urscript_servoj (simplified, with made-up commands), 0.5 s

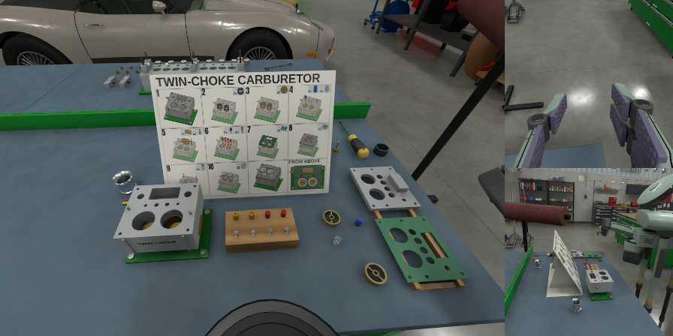R joints 116 95 -61 137 55 -111 -95, 452 -421 1030, 14 -83 -54, -99 -16 0, 52. Torso joints 585. Base. Head 13 45. Camera 236 18 1318, 69 15 -70, 22 -98 0
servoj([2.0312, 1.6529, -1.0608, 2.3851, 0.9581, -1.9457, -1.6637])
rq_move(145)
set_torso([0.585])
set_base([0.000, 0.000, 0.0000])
set_head([0.2196, 0.7813])

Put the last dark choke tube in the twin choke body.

servoj([1.9786, 1.7700, -1.0950, 2.3085, 1.0933, -1.9009, -1.5776])
set_base([0.000, 0.000, 0.0001])
